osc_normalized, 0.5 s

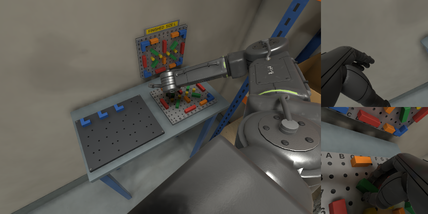R 479 -404 910, 1 -1 -100, 59 -81 1, 13, tips 13 26 104, 20 51 106, 6 51 105, -9 36 47, -18 35 42. L 460 220 1209, 0 0 -100, -100 0 0, 81, tips 13 10 103, 18 -89 104, 3 -90 105, -11 -90 102, -24 -88 86. Base. Head -38 53. Camera 111 -47 1479, 47 -37 -80, -62 -78 0

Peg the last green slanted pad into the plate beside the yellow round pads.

[0.005, 0.012, 0.134, 0.001, 0.000, 0.020, 0.23, -0.002, -0.052, 0.001, -0.001, 0.059, 0.000, 0.001, 0.059, 0.001, 0.002, -0.009, 0.027, 0.001, -0.009, 0.026, 0.000, 0.000, 0.000, 0.000, 0.000, 0.000, -1.00, 0.000, 0.000, 0.000, 0.000, 0.000, 0.000, 0.000, 0.000, 0.000, 0.000, 0.000, 0.000, 0.000, 0.000, 0.000, 0.000, 0.000, 0.000, 0.000, 0.000]
